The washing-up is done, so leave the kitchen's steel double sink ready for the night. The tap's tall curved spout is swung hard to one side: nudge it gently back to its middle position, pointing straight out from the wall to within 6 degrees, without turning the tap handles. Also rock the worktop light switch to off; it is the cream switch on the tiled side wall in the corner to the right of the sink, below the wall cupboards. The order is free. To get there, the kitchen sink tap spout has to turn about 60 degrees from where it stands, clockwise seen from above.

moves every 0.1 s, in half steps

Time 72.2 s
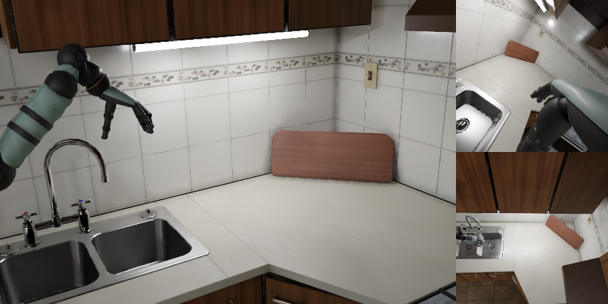C518 R427582547500600500588500548096t515488623i526605624m505606625r484606622l460602603e362588492

hold
R503508508502498496500
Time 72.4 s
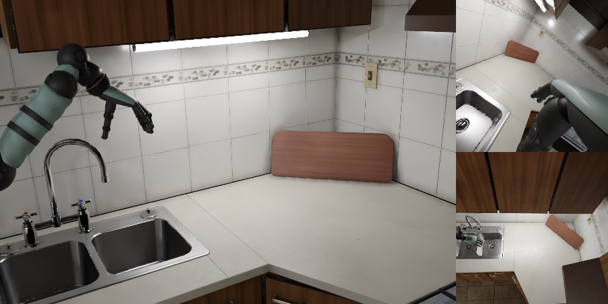C518 R427582548501600500588499548096t515488623i526605624m505606625r484606622l460602603e362588492

R511520521507494490500
R507534537513490487500
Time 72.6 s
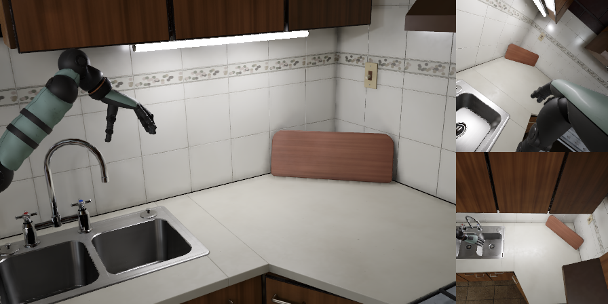C518 R429585551505600503586494551096t515488623i526605624m505606625r484606622l460602603e360589491

R500544550521484485500
R492542550521482489500
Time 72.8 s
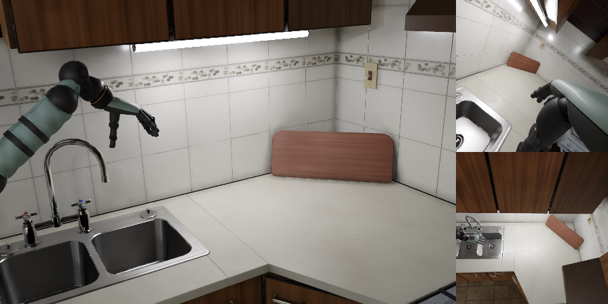C518 R429590557509599512582486555096t515488623i526605624m505606625r484606622l460602603e357591488

R487530535515488493500e481512483
R486518525512490497500e503504486
